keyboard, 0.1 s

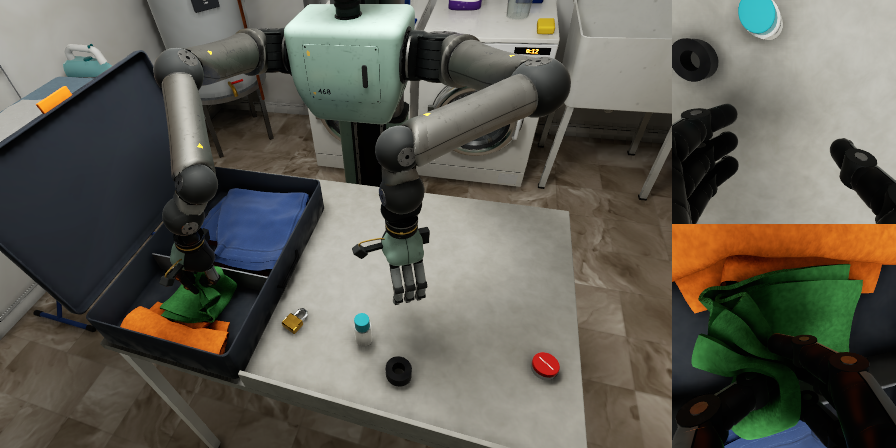R -401 752 606, -21 97 8, -92 -23 33, 4, tips 0 -10 144, 23 -2 145, 0 12 148, -23 -1 145. L 63 710 541, 0 100 -4, -18 4 98, 71, tips 0 45 145, 23 -43 147, 0 -43 147, -23 -44 147. Base. Camera 853, -7 70 71, 99 10 0

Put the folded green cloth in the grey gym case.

R> a5 f3 w2 k1 x4
